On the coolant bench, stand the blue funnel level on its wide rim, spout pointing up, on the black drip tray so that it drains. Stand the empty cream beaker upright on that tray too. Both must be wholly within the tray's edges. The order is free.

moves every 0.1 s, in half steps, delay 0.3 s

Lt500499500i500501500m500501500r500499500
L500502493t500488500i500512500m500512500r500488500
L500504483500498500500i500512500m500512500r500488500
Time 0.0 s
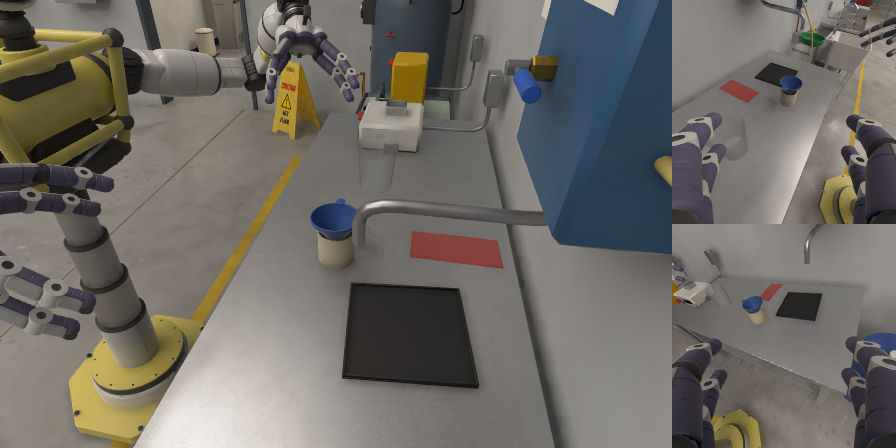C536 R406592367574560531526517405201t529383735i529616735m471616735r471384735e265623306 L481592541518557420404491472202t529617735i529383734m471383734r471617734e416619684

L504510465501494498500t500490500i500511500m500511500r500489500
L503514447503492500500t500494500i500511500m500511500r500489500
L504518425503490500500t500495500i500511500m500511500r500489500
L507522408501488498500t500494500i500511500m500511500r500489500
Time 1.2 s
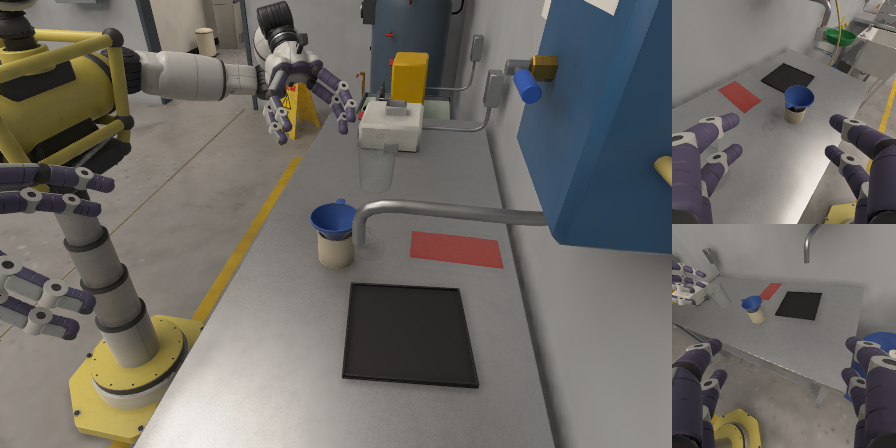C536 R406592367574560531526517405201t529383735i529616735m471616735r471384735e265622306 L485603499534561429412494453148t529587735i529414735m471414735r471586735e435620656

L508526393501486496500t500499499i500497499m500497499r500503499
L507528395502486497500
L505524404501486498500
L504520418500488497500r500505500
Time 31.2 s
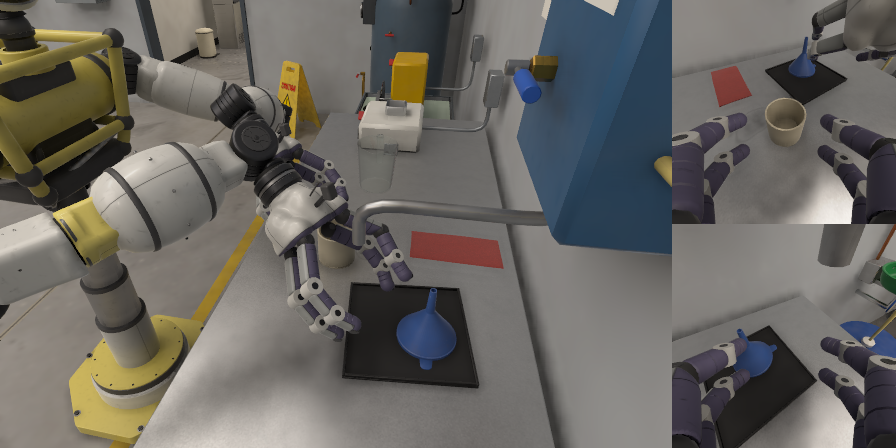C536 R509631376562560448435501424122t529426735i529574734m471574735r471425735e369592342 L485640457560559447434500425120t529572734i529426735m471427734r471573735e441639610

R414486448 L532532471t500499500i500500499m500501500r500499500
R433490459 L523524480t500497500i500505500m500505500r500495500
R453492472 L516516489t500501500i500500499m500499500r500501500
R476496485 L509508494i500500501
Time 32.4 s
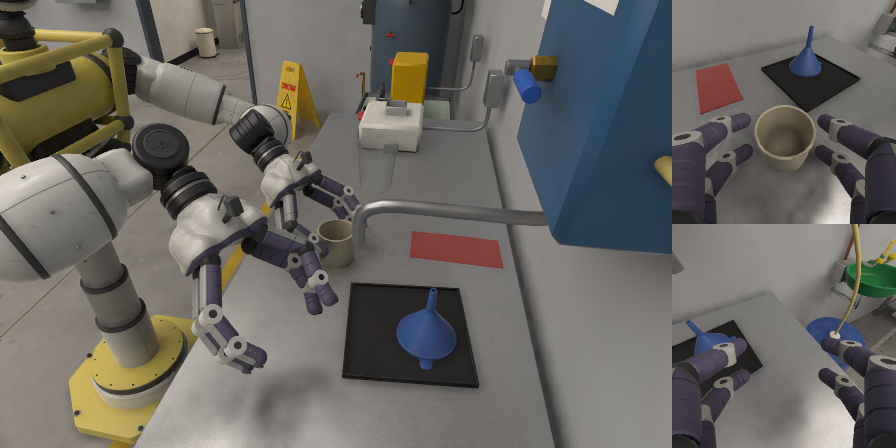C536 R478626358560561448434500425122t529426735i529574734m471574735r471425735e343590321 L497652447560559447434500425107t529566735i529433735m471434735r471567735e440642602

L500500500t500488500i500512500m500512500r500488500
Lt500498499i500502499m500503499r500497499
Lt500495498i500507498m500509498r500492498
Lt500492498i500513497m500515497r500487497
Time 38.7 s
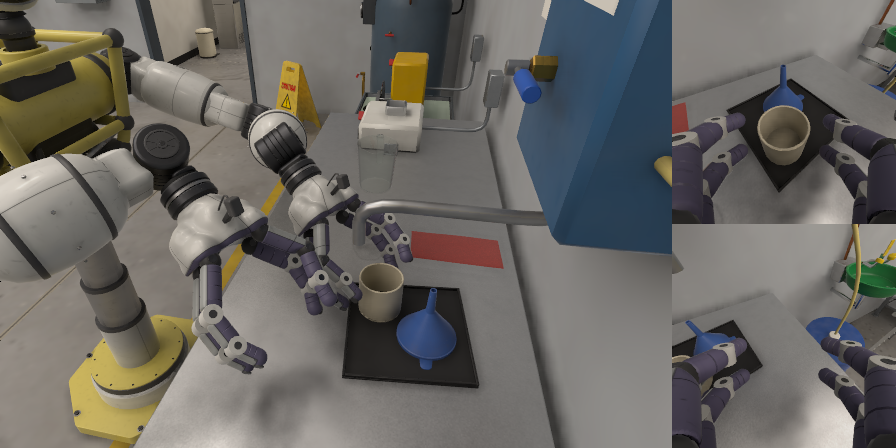C536 R478626358560561448434500425122t529426735i529574734m471574735r471425735e343590321 L515644408557559442429500429129t530577735i529423734m471423735r471577735e440628566

L460434540e512476524
L466446532e508480516
L476464525e506484512
L488474516e505484506
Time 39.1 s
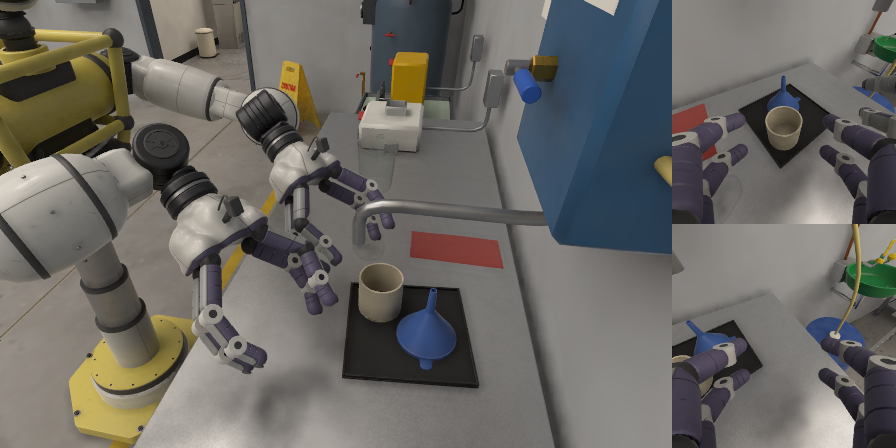C536 R478626358560561448434500425122t529426735i529574734m471574735r471425735e343590321 L506629418557558442429500430129t530577735i529422734m471423735r471577735e443624574

L494488508e503492500
hold
hold
hold
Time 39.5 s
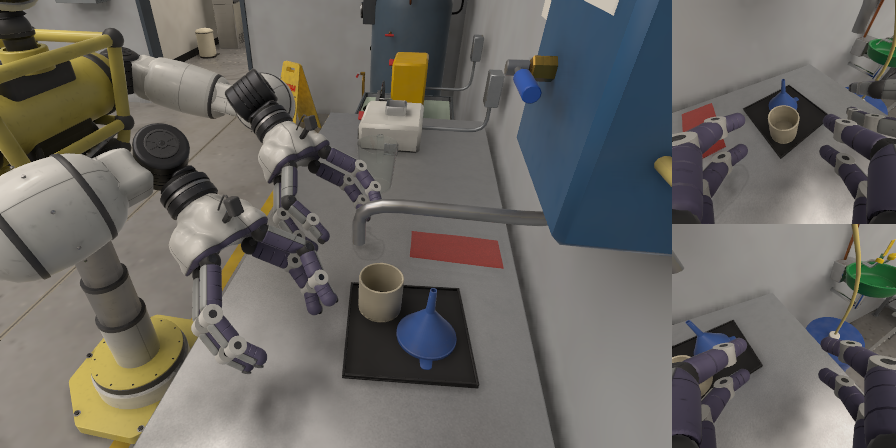C536 R478626358560561448434500425122t529426735i529574734m471574735r471425735e343590321 L501621422557559442429500430129t530577735i529422734m471423735r471577735e445621578

hold
hold
hold
hold
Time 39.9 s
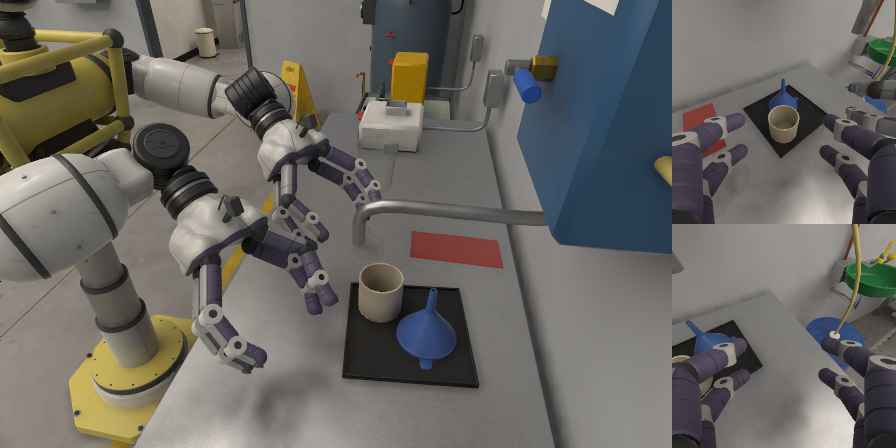C536 R478626358560561448434500425122t529426735i529574734m471574735r471425735e343590321 L501621422557559443429500430129t530577735i529422734m471423735r471577735e445620578

hold
hold
hold
hold
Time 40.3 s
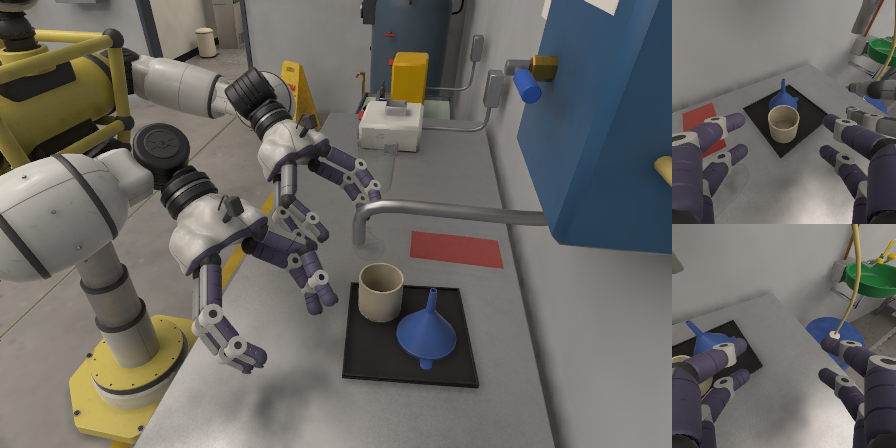C536 R478626358560561448434500425122t529426735i529574734m471574735r471425735e343590321 L501621422557559443429500430129t530577735i529422734m471423735r471577735e445620578

done
